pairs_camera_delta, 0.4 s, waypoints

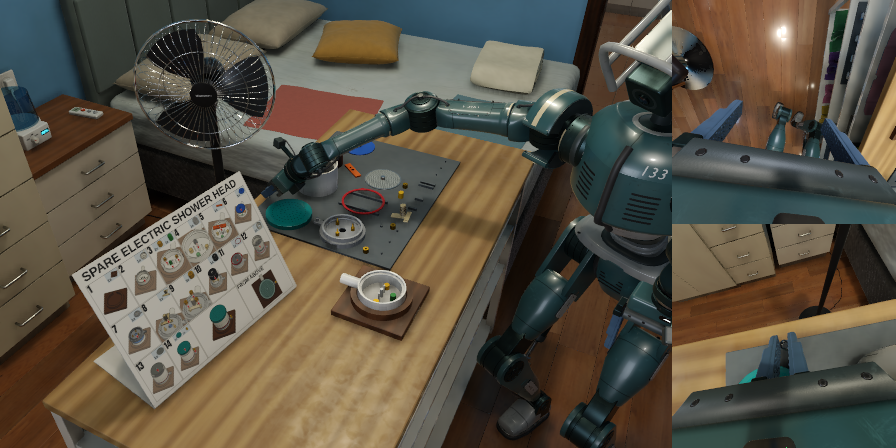R -184 -89 1682, -62 37 69, 45 -55 70, 12. L 493 212 973, 0 79 61, -76 -39 51, 110. Base. Camera 1802, 0 -79 -61

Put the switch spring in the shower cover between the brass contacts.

R: position x=+31 y=-12 z=-63 rotation rx=-0.1 ry=-4.2 rz=-9.6 grip=-12 | L: position x=+0 y=+0 z=+0
